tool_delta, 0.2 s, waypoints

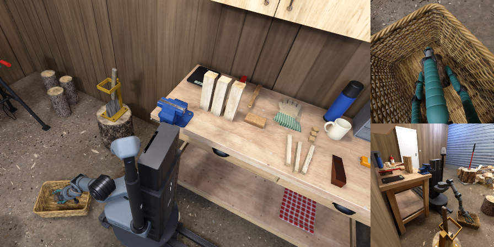R -812 1695 791, -69 71 18, -12 -35 93, 78. Base. Camera 1753, 6 72 69, 100 -9 0

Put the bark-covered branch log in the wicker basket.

R497499504500501499490 B500500500
